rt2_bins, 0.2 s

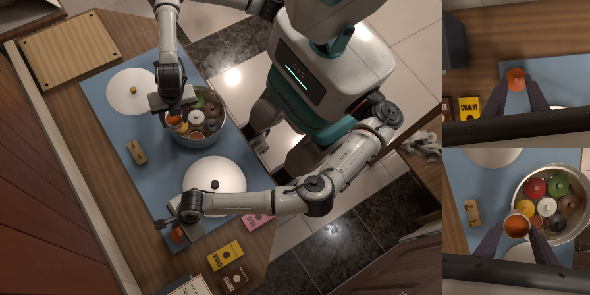R 478 -148 157, 0 -1 -100, -95 31 -1, 55. L 650 141 57, 21 0 -98, 0 -100 0, 36. Base. Camera 711 334 1259, -26 -27 -93, -82 57 6

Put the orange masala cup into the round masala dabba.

0 106 146 127 129 127 102 165 128 128 128 128 128 128 183 128 128 128
